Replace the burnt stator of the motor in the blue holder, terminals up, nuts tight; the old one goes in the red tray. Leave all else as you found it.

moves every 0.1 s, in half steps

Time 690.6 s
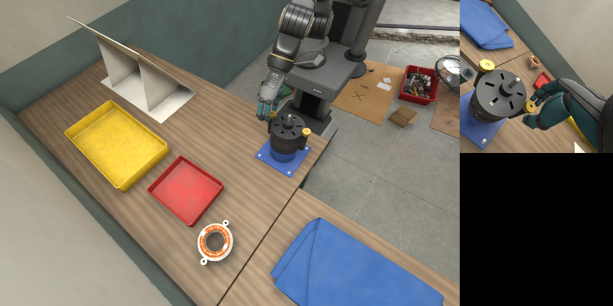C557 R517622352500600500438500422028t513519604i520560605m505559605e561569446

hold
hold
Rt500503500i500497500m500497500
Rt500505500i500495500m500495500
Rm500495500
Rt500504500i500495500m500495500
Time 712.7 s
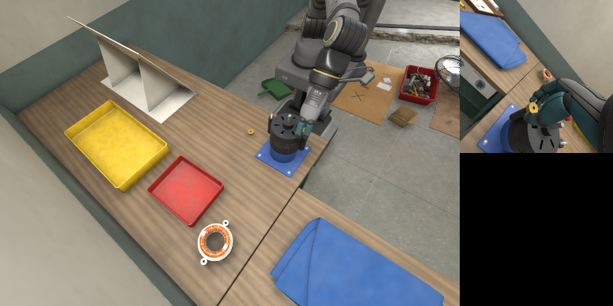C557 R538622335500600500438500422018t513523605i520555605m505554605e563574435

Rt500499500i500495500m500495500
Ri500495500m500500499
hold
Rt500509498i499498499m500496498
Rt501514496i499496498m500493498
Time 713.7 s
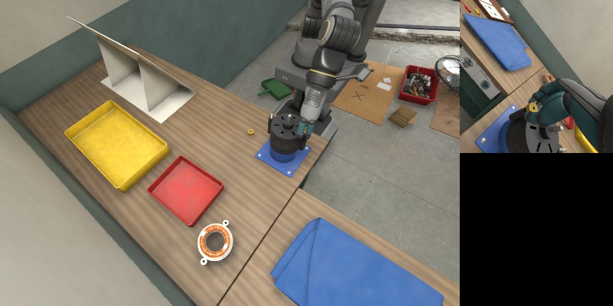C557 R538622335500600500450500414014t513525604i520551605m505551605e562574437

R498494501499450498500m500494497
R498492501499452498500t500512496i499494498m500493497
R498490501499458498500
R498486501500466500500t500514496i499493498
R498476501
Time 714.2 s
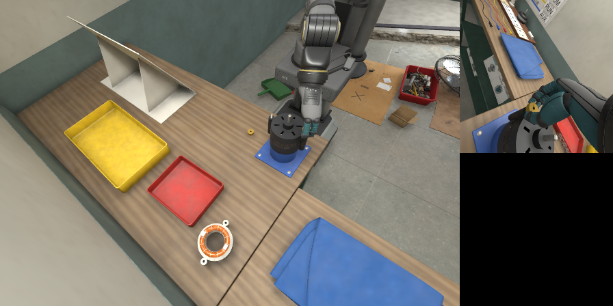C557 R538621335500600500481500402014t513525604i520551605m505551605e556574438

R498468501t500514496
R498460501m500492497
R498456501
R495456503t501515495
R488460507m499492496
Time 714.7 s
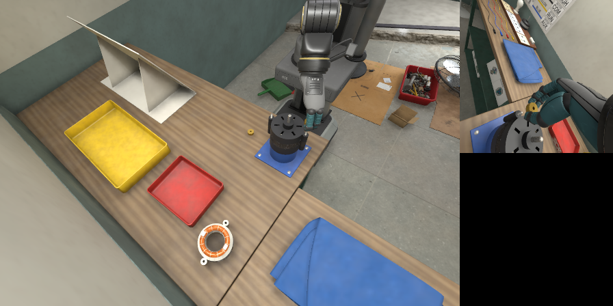C557 R537613335500600500484500401013t513525604i520551605m506551605e556575438

R474472515500504500500t501516495i498493497
R455484527500510500500m499491496
R428494543500516500500
R406498557500520500500
R388500565500524500500
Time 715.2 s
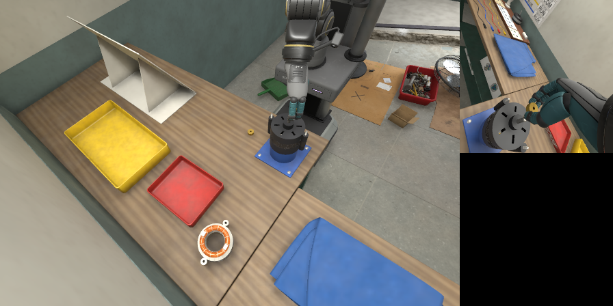C557 R527609342500600500477500403013t513525604i520551605m505551605e555573442

R382504568500526500500
R384524567500526500500
R394548564500528500500
R409578555500528500500
R426600544502528499500
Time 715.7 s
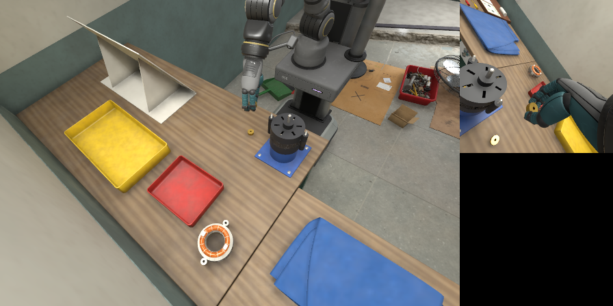C557 R503616355500600500458500409013t513525604i520551605m505551605e552571447

R438616537502526499500
R445622533500524500500
R449618531500524500500
R452608529501522502500
R462586523501518502500
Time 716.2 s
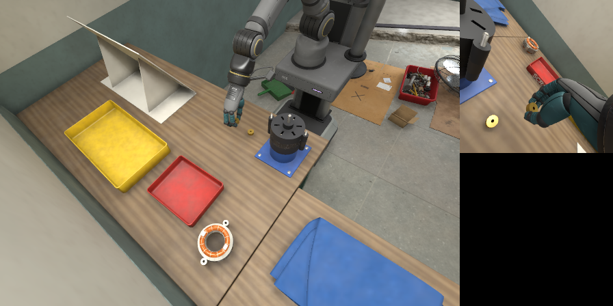C557 R491641362501600500442501418013t513525604i520551605m505551605e548573446

R474560515501512502500t500515495i499493498m499491496
R486532508
hold
R498502501500502500500
hold
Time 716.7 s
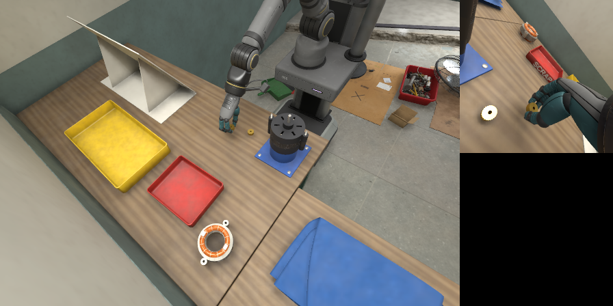C557 R487649364500600500438501422013t513525604i520551605m505550605e546575444

hold
hold
R498512501
R498526501
R498538501
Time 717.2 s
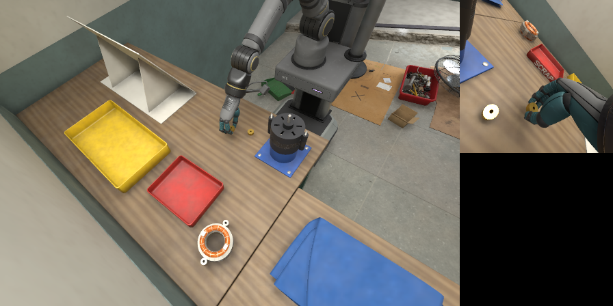C557 R487652364500600501437501422013t513525604i520551605m505550605e546575444

R500536500
R500528500
R500520500t499511497i499495499m500493497
R500512500t500504499i500498499m500498499
Rt500499500i500501500m500501500
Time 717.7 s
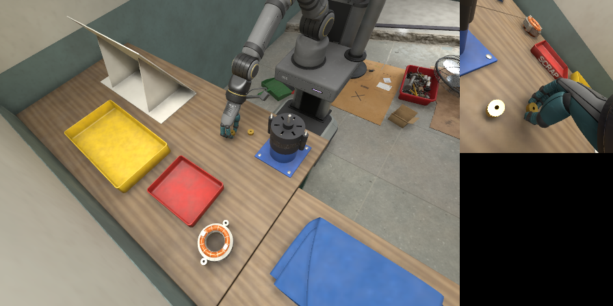C557 R487657364500600501437501422014t513524604i520551605m505551605e545577442

Rt500499500
Rt500499500i500502500m500502500
Rt500498500i500503500m500502500
Rt500495500i500507500m500508500
Rt500492500i500508500m500509500
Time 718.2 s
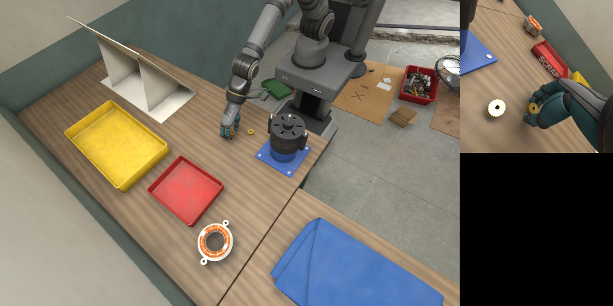C557 R488657364500600501437501422024t513520605i520557605m505556605e545577442

Rt500494500
Rt500498500
Rm501501500
Ri500501500
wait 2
R503466498
R509432495t500498500i500503500m500503500
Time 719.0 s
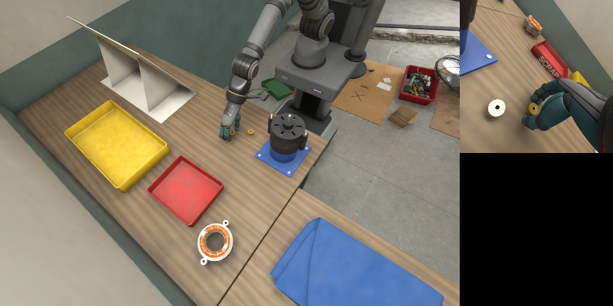C557 R488657364500600501437501422032t513517605i520562605m506562605e545577442

R523396488t500494500i500506500m500506500
R538384482
R548376476t500496500
R551374472
R551374472
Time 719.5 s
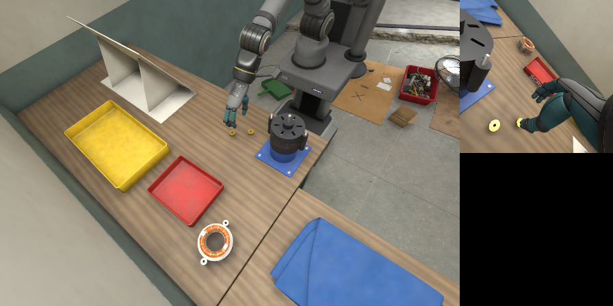C557 R495632360500600500437500422044t513511605i520567605m506567605e553572446

R554378470
R567392464498498501500
R584410457
R599442448
R609470441
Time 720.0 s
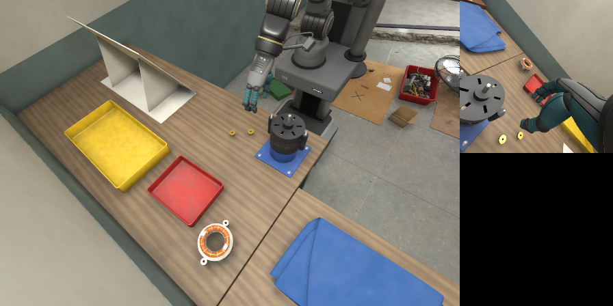C557 R511610352499600500438499422044t513511605i520568605m506568605e558570445

R601508446
R584534457
R550552475
R523558488
R505554497499500498500
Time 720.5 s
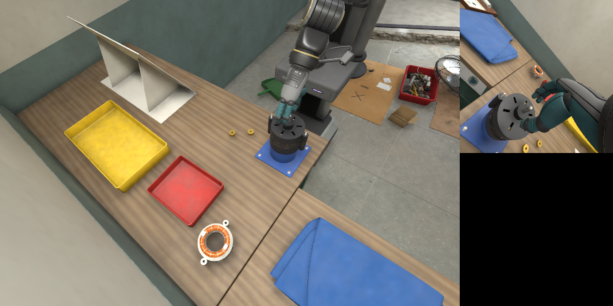C557 R527617344499600500438500422044t513511605i520567605m506568605e562571442

R498548501
R498530501
hold
hold
R498500501t500504500i500497500m500497500
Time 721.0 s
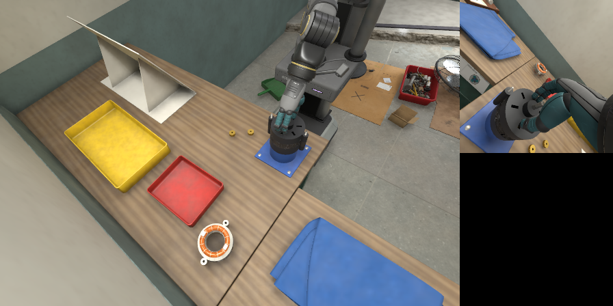C557 R527623344500600499438500422044t513511605i520567605m506568605e562571442

Rt500506500i500495500m500495500
Rm500495500
Rt500505500i500495500m500495500
Rt500504500i500495500m500495500
Rt500504500i500495500m500495500
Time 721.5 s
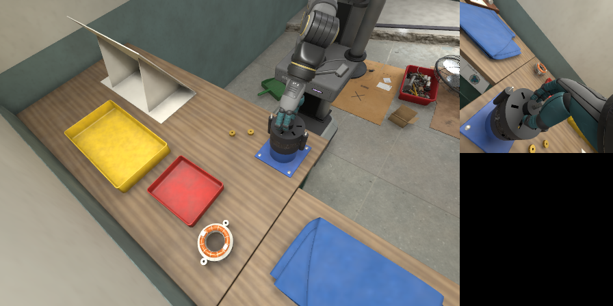C557 R527623344500600499438500422029t513518605i520560605m506560605e562571442

Rt500504500i500495500m500495500
Rt500505500i500495500m500495500
Rt500501500i500495500m500495500
Rt500501500i500499500m500499500
Rt501510497i499496498m499496498
Rt502519495i498493498m499493497
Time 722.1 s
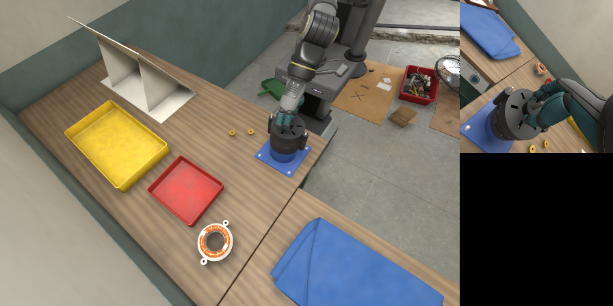C557 R527623344500600499438500422023t513520605i520556605m506555605e562571442

Rt502524492i498490497m499491496
Rt502522493m500491496
Ri499488497m500490496
hold
hold
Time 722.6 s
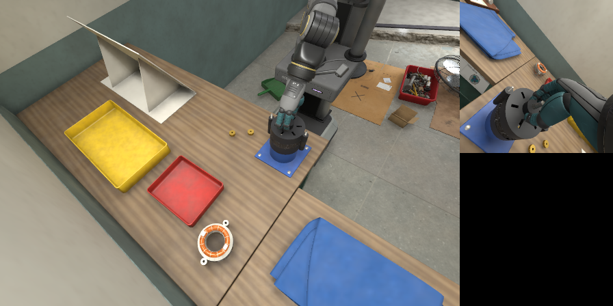C557 R527623344500600499438500422020t512523604i521556605m505555605e562571442

hold
R500490500t502515496i498492498m500494498
R500480500
R500464500
R500452500
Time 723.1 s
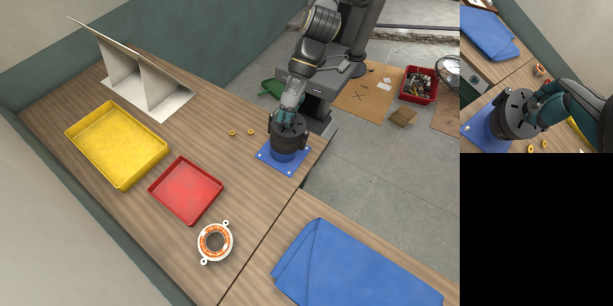C557 R527620344500600499438500422020t512522604i520556606m505555605e562571442

R498444501t502517495i498491497
R498440501t502515495
R494438501
R490440503t502517495i499490497m500493497
R476450507t502520494i499489497m500492497
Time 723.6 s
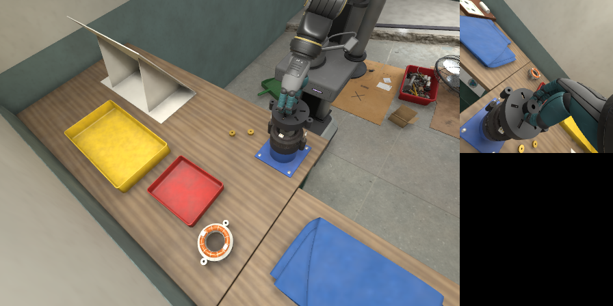C557 R527607344500600499438500422020t513522604i520556605m505554605e562571442

R464462510t502522493i499488496m500491496
R447476513
R438488516t502521493
R420494522
R409500527
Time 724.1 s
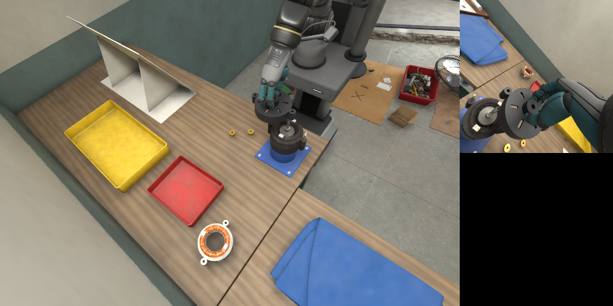C557 R514603347500600500438500422020t512523604i521556605m505554605e558573441

R392504530
R384514532
R382536533
R389558532
R400580527
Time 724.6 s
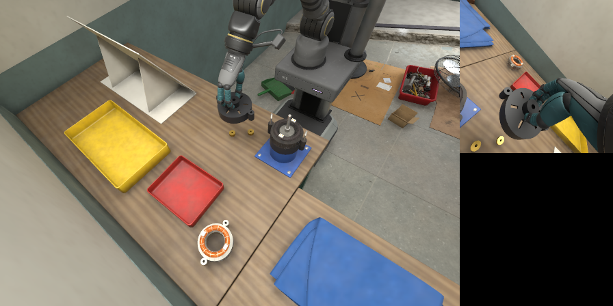C557 R490610353500600500438500422020t512523604i521555605m505554605e549576440

R409592524
R417600524
R419600525
R425592522
R432582520
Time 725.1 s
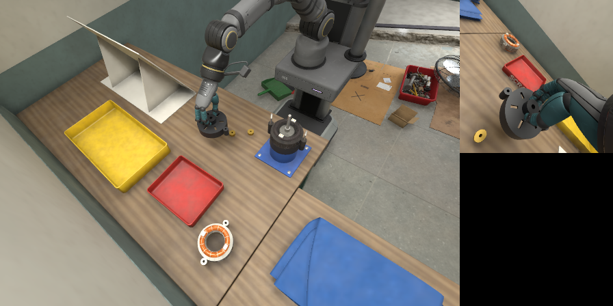C557 R473631358501600500438500422020t512523604i521555605m505554605e539582439

R444568515e459532501
R454556513
R464542510
R475530508
R486516504
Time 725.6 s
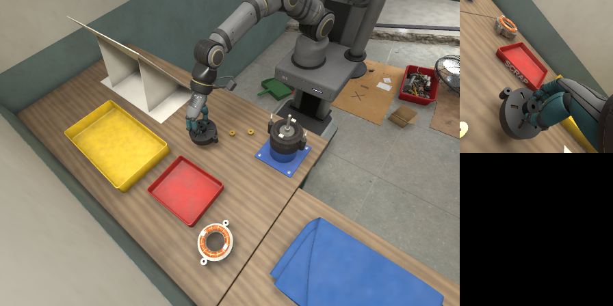C557 R464642360500600500438500422020t512523604i521555605m505554605e532588439

hold
R498500501
Rt504521493i497488496
hold
R501500502
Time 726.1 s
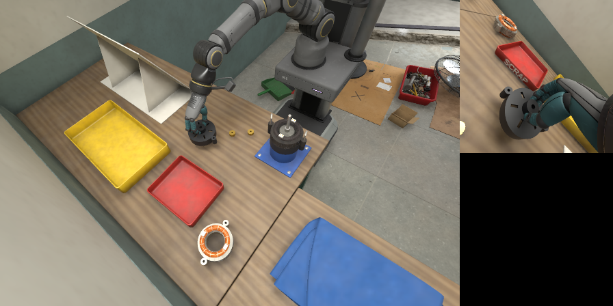C557 R463642360500600499438500422020t513522604i520556605m505554605e532588439

R500510500
R500520500
R500530500499500498500
R498532501
R499530503
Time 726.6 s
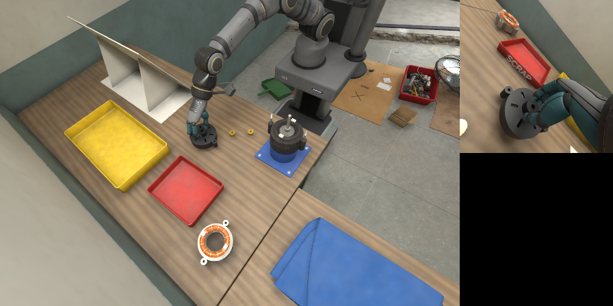C557 R463648360501600499438500422020t514522604i520556605m505554605e531589439

R498526501499500498500
R500518500
R500514500t501516495i499490497m500494498
Rt500506499i499497499m500498499
Rt500499500i500501500m500501500
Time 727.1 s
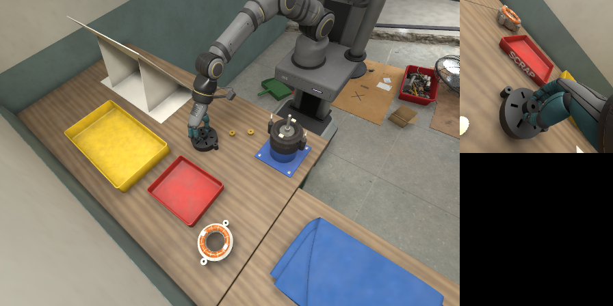C557 R463651360501600499438500422022t513521605i520557605m505555605e530590439

Rt500499500i500501500
Rt500498500i500502500m500502500
Rt500498500i500502500m500502500
Rt500495500i500506500m500506500
Rt500492500i500508500m500510500
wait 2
